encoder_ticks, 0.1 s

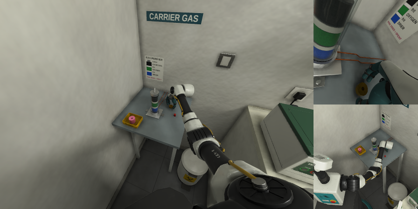R joints 42 24 62 29 -69 -17, 625 -418 26, 0 1 -100, 100 10 0, 46, tips 15 16 125, 24 78 126, 7 78 126, -10 40 66, -21 39 60. Torso joints 360. Base. Head -25 40. Camera 84 -40 618, 67 -32 -67, -42 -91 1
2526,2317,2756,2380,1263,1850,46,15,16,125,24,78,126,7,78,126,-10,40,66,-21,39,60,360,0,0,2048,1765,2507

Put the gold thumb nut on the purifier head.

2517,2314,2755,2376,1278,1853,37,16,22,124,23,72,125,7,72,125,-10,40,64,-21,39,58,360,0,0,2048,1767,2507
